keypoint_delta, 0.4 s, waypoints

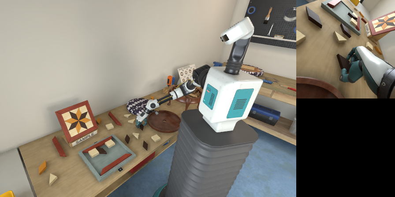R 2 878 1074, 0 100 0, -80 0 -59, 21, tips 16 21 106, 17 70 108, 6 44 74, -10 40 66, -21 39 59. Base. Camera 884, 3 48 88, 100 -7 0

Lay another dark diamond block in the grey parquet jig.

R500490500486500491513500511t501507499i501492498m500500495r500500496l501501496 B500500500
